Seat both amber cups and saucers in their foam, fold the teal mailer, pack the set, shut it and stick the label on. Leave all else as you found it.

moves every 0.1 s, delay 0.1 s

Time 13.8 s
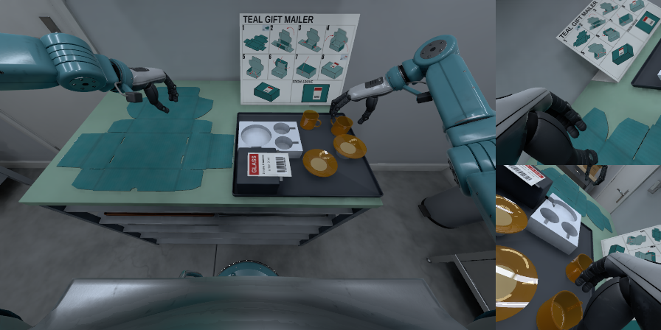C556 R583596361499600500406500533073t515503624i521591625m504591625e602559287 L439577358507598519467521408030t515475625i521431626m504431626e382513274 E500556

R500511500
hold
hold
Rt500503500i500498500m500498500
Rt500509500i500492500m500492500
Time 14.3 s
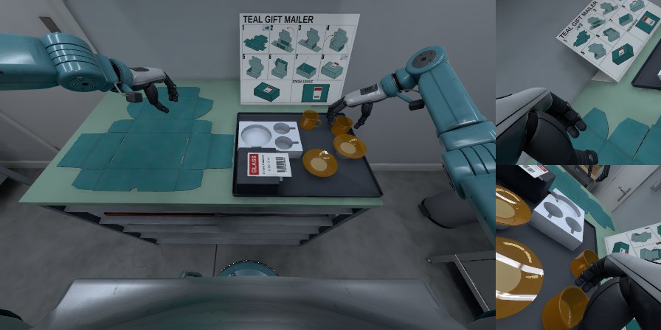C556 R583599361499600500406499533072t515503624i521590625m504590625e602560287 L439577358507598519467521408030t515476624i521431626m504431626e382513274 E500556

Rt500513500i500488500m500488500
Rt500512500i500488500m500488500
Rt500501500i500499500m500499500
Rt500504500i500498500m500500499
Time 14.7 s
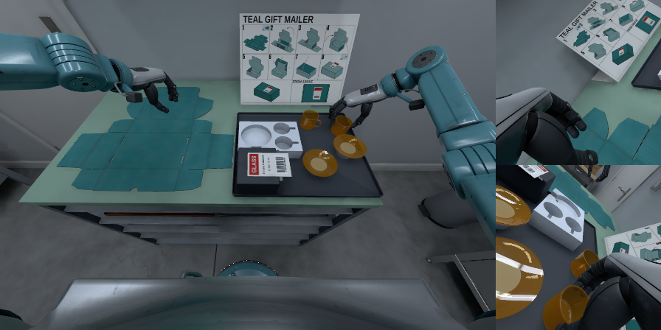C556 R583599361499600500406499533052t515513624i521580625m504580625e602560287 L439577358507598519467521408030t515476624i521431626m504431626e382513274 E500556

Rt500510499i500495499m500499499
Rt501514498i500491499m500496499
Rm500496500
Rt501512498i500490499m500494499
hold
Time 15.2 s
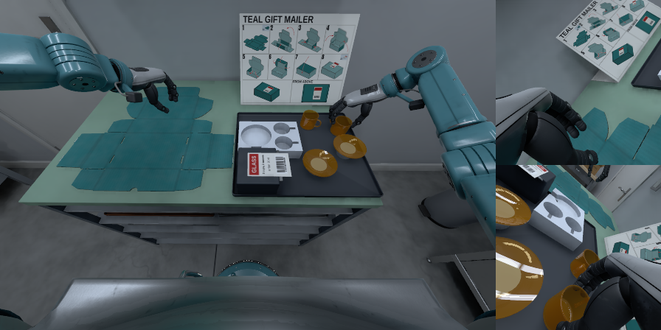C556 R583599361499600500406499533048t515516624i521579625m504580625e602560287 L439577358507598519467521408030t515476624i521431626m504431626e382513274 E500556

Rm500495499
Rt501513499i499491499
R500498500
R500487500
R499472500
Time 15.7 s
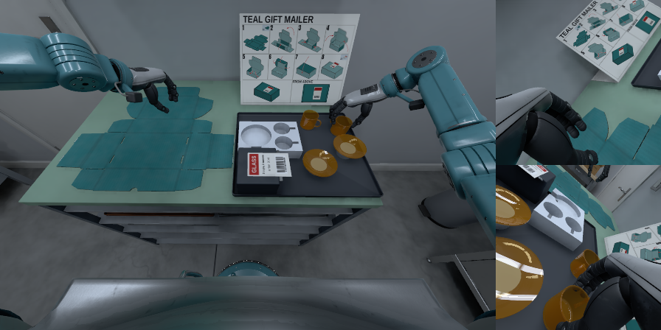C556 R583598361499600500406500533048t515516624i521579625m504579625e602559287 L439577358507598519467521408030t515476624i521431626m504431626e382513274 E500556

R498458500
R496452500500501500500
R492465499500507500500
R489483499500515500500
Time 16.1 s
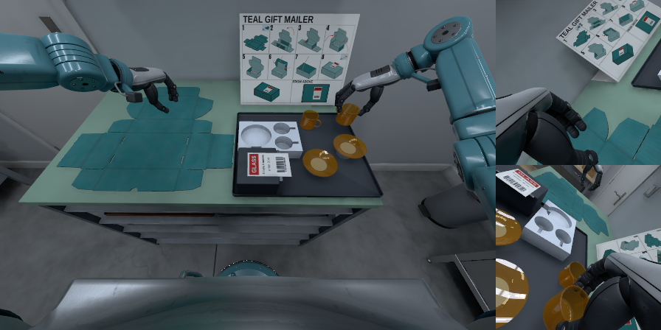C556 R582581361499600500406499535048t515516625i521579625m504579625e603553288 L439577358507598519467521408030t515476624i521431626m504431626e382512274 E500556

R487496499499519500500
R484499499500520500500e511509488
R483500498500520500500e509509489
R482500498500519501500e506509491
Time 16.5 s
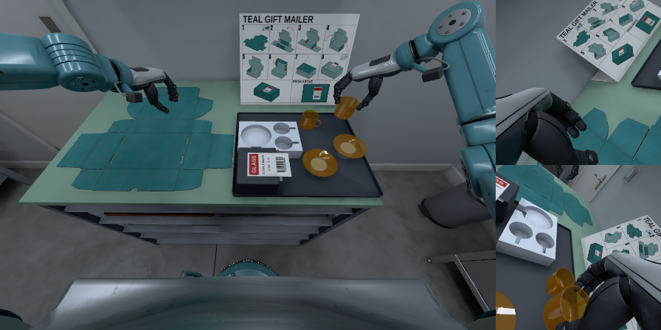C556 R576579360500600500419500559048t515516625i521579625m504579625e607557284 L440577358507598519467521408030t515476624i521431626m504431626e382512274 E500556

R483499499500519501500
R483500499500520500500
R483500498500520500500
R483500498500519501500
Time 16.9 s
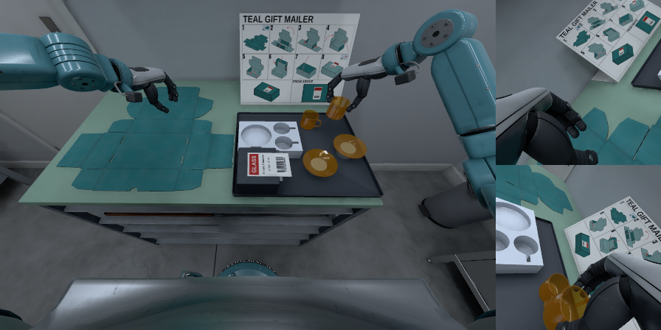C556 R568579360500600500439500579048t515516625i521579625m504579625e608560282 L439577358507598519467521408030t515476624i521431626m504431626e382512274 E500556

R483500499500519501500
R482500499500520500500
R482500498500520500500
R483499498500520500500
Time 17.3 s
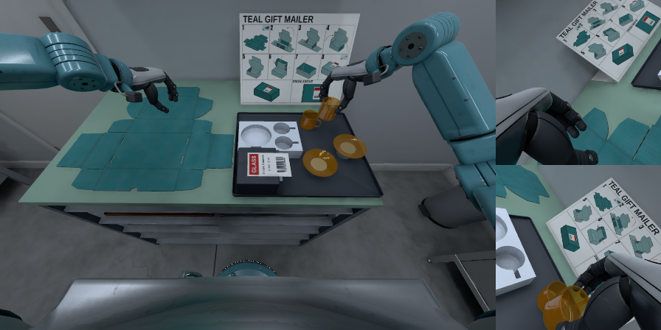C556 R561579359500600500464500593048t515516625i521579625m504579625e606562283 L439577358507598519467521408030t515476624i521431626m504431626e382512274 E500556

R483500498500519500500
R483500499500519500500
R482500499500520500500
R483499499500520500500
